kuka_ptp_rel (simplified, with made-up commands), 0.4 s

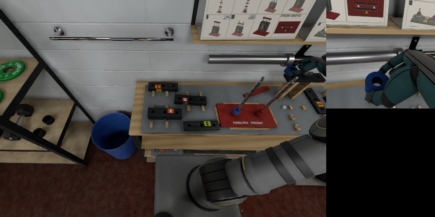R joints 82 40 39 69 23 53 -19, 472 -370 364, 33 51 -80, 83 -56 -1, 20, tips 12 16 104, 14 60 106, 5 38 52. Torso joints 588. Base. Head 0 57. Camera 10 156 786, 54 0 -84, 0 -100 0

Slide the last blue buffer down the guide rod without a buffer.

PTP_REL {A1 -0.53, A2 3.31, A3 -1.33, A4 -5.86, A5 -0.86, A6 3.31, A7 -0.31}
GRIP(4.8)
SET_thumb({thumb_x 0.6, thumb_y 1.1, thumb_z -1.0})
SET_index({index_x 0.2, index_y -1.0, index_z -1.2})
